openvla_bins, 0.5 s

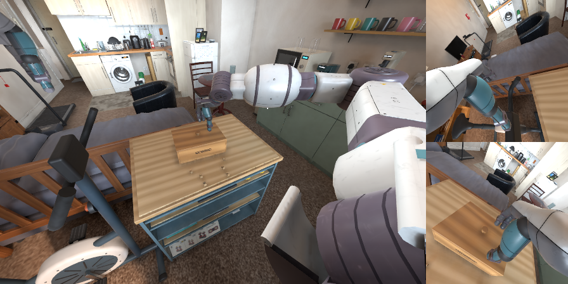R -41 -101 746, -2 76 66, -45 -59 67, 76, tips 22 9 153, 34 105 155, 10 105 155. L -490 -179 412, 0 76 65, 73 44 -52, 119, tips 22 14 152, 30 -130 154, 6 -130 154. Camera 620, 0 -77 -64

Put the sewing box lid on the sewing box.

190 131 78 126 129 127 192 128 126 128 128 131 128 128 131 128 128 128 128 128 128 128 255 128 128 128 128 128 128 128 128 128
